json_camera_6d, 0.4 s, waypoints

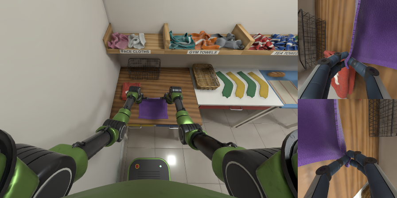R 160 -15 1056, -14 -13 98, 1 -99 -13, 0, tips 0 -5 145, 12 7 149, -12 11 144. L -69 -17 1059, 16 -13 98, -2 99 13, 0, tips 0 4 145, 12 -5 147, -12 -3 147. Base. Head 0 57. Camera 1769, 0 -54 -84
{"right": {"position": [0.160, -0.015, 1.056], "rotation": [-0.990, 0.004, -0.142, 0.014, -0.991, -0.130], "gripper": 0.000, "thumb": [0.000, -0.005, 0.145], "index": [0.012, 0.007, 0.149], "middle": [-0.012, 0.011, 0.144]}, "left": {"position": [-0.069, -0.017, 1.059], "rotation": [0.987, 0.037, -0.154, -0.016, 0.991, 0.134], "gripper": 0.000, "thumb": [0.000, 0.004, 0.145], "index": [0.012, -0.005, 0.147], "middle": [-0.012, -0.003, 0.147]}, "base": [0.000, 0.000, 0.000], "head": [0.000, 0.999]}

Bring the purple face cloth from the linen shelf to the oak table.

{"right": {"position": [0.148, 0.112, 1.030], "rotation": [-0.990, 0.009, -0.141, 0.016, -0.984, -0.177], "gripper": 0.000, "thumb": [0.000, 0.009, 0.138], "index": [0.012, -0.010, 0.141], "middle": [-0.012, 0.006, 0.143]}, "left": {"position": [-0.081, 0.112, 1.032], "rotation": [0.987, 0.045, -0.152, -0.018, 0.984, 0.179], "gripper": 0.000, "thumb": [0.000, -0.025, 0.124], "index": [0.012, 0.019, 0.132], "middle": [-0.012, 0.021, 0.132]}, "base": [0.000, 0.000, 0.000], "head": [0.000, 0.998]}
